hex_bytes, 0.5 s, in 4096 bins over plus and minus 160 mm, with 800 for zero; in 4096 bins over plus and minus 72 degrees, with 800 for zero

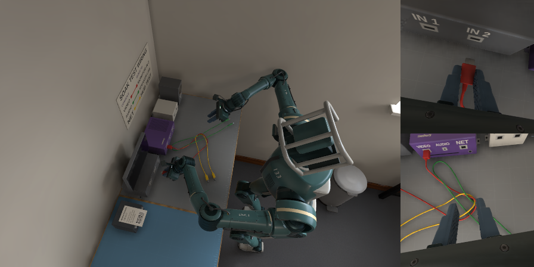R 93 1088 816, -62 79 2, 4 0 100, 26. L -140 1219 546, -55 82 13, 21 -1 98, 19. Base. Camera 1271, 3 84 55, 100 -4 0

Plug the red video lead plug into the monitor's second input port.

800800800800800800C28866806861800800800FF0800800800
